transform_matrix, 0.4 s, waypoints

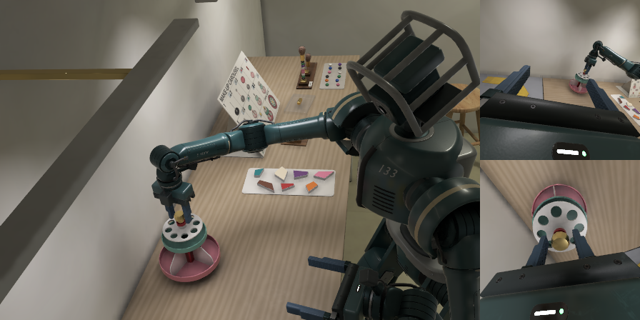R 598 -256 199, -1 1 -100, -72 70 1, 48. L 410 262 394, 75 -66 -7, -66 -75 0, 110. Base. Camera 619 872 1171, -16 -79 -59, -95 28 -12
right matrix: -0.697 -0.717 -0.012 0.598 -0.717 0.697 0.008 -0.256 0.003 0.014 -1.000 0.199; gripper: 0.048
left matrix: 0.051 -0.665 0.745 0.410 -0.048 -0.747 -0.663 0.262 0.998 -0.002 -0.070 0.394; gripper: 0.110
base: 0.000 0.000 0.000

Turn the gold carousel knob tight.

right matrix: -0.645 -0.764 0.034 0.582 -0.764 0.645 -0.008 -0.268 -0.015 -0.031 -0.999 0.235
